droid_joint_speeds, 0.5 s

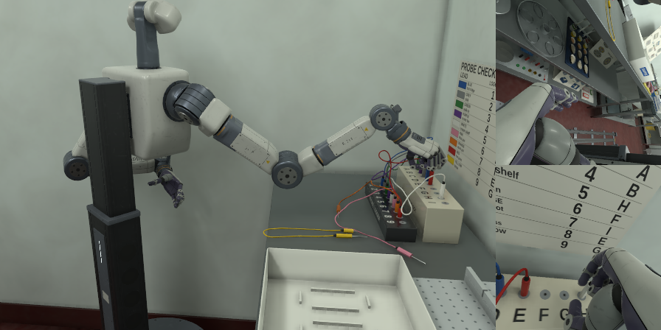R joints 43 29 38 77 -12 -77 25, 560 -714 180, 33 -6 -94, 30 -94 17, 11, tips 18 28 106, 18 65 108, 7 43 74, -10 40 66, -21 39 59. L joints -35 16 -11 125 79 -93 18, 98 27 15, -83 -56 -4, -51 73 46, 96, tips 15 12 123, 21 -106 124, 4 -106 125, -13 -107 122, -28 -104 102. Torso joints 770. Base. Camera -656 -1246 591, 64 70 -31, 74 -67 1

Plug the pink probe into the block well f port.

[-0.48, 0.33, 0.11, 0.29, 0.54, -0.19, -1.03, 0.88, 0.000, 0.000, 0.000, 0.000, 0.000, 0.000, 0.000, 0.000, 0.000, 0.000, 0.000, 0.000, 0.000, 0.000, 0.000, 0.00, 0.00, 0.00, 0.00, 0.00, 0.00, 0.00, 0.00, 0.000, 0.000, 0.000, 0.000, 0.000, 0.000, 0.000, 0.000, 0.000, 0.000, 0.000, 0.000, 0.000, 0.000, 0.000, 0.000, 0.000, 0.000, 0.000]
